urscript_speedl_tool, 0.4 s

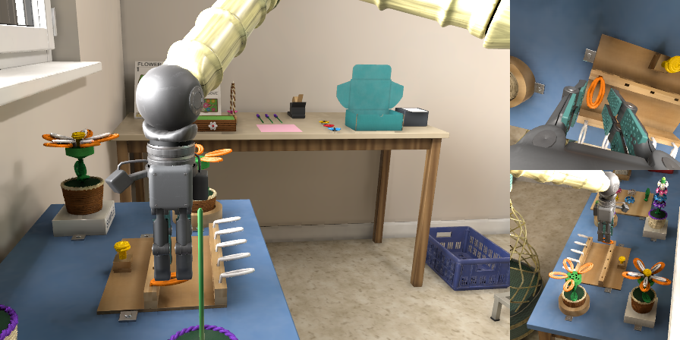R -111 306 602, 0 100 -1, -13 1 99, 38. Camera 377, 1 27 96, 100 -2 0

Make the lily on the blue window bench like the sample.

speedl(in_tool([-0.001, -0.001, 0.040, 0.01, 0.00, -0.01]), a=5)
rq_move(169)
